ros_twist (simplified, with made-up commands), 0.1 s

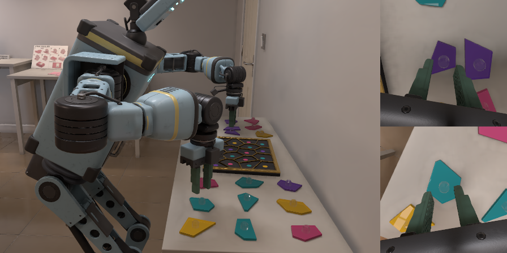R 346 -376 56, 0 1 -100, 70 72 0, 31. L 479 256 45, 0 0 -100, 25 97 0, 31. Base. Camera 334 -1221 472, -2 96 -29, 100 3 2

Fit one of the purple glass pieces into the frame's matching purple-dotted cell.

right_twist: {linear: {x: 0.000, y: 0.000, z: 0.000}, angular: {x: 0.00, y: 0.00, z: 0.00}}
right_gripper: {position: 0.031}
left_twist: {linear: {x: -0.001, y: -0.002, z: -0.063}, angular: {x: 0.00, y: 0.00, z: 0.00}}
left_gripper: {position: 0.031}
cmd_vel: {linear: {x: 0.000, y: 0.000}, angular: {z: 0.00}}
